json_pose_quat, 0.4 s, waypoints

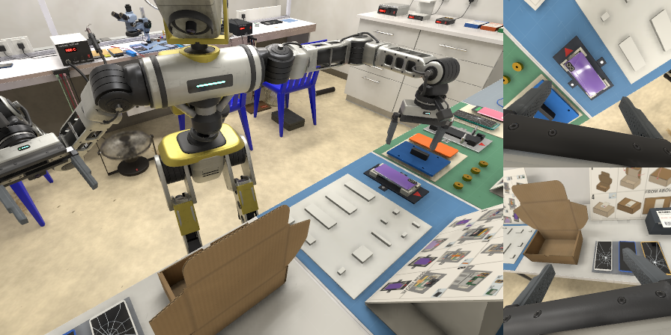R 287 -358 250, 78 36 -52, 45 -89 5, 110. L 342 522 163, 0 0 -100, -64 -76 0, 110. Base. Camera 766 -195 609, -71 33 -62, 42 91 0
{"right": {"position": [0.287, -0.358, 0.250], "rotation": [0.091, -0.844, -0.213, -0.483], "gripper": 0.110}, "left": {"position": [0.342, 0.522, 0.163], "rotation": [0.002, -0.939, 0.343, -0.001], "gripper": 0.110}, "base": [0.000, 0.000, 0.000]}

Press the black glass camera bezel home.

{"done": true}
